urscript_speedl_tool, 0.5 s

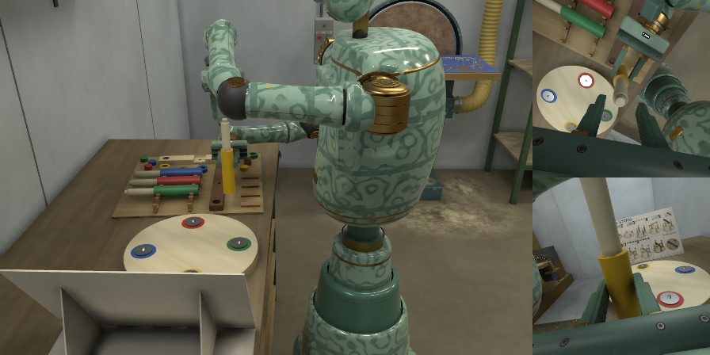R -126 608 1311, 1 0 -100, -100 0 -1, 35. L -125 454 1307, 0 100 -1, 96 0 27, 44. Base. Camera 769, -1 45 89, 100 2 0

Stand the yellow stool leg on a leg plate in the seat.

speedl(in_tool([0.000, 0.000, 0.000, 0.00, 0.00, 0.00]), a=5) # right
rq_move(255) # right
speedl(in_tool([0.002, -0.001, 0.092, 0.00, 0.00, 0.00]), a=5) # left
rq_move(153) # left
set_base([0.000, 0.000, 0.000])
